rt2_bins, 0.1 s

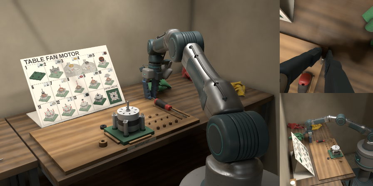R 729 -231 18, 0 11 -99, 5 -99 -11, 15. Base. Camera -441 611 579, 78 -51 -35, -56 -83 -2

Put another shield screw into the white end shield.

0 128 128 128 128 128 128 213 128 128 128
